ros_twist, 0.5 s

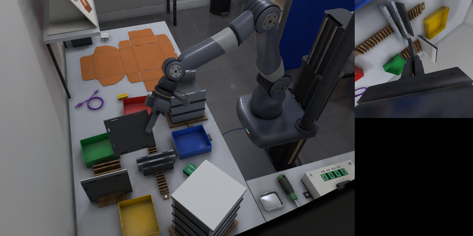R 629 158 183, 51 39 -76, -1 89 45, 9. Base. Camera 686 800 969, -16 -64 -76, -97 25 -1

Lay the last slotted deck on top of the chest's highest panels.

twist: {linear: {x: -0.171, y: -0.123, z: 0.054}, angular: {x: 0.57, y: 0.05, z: -0.03}}
gripper: {position: 0.000}
cmd_vel: {linear: {x: 0.000, y: 0.000}, angular: {z: 0.000}}
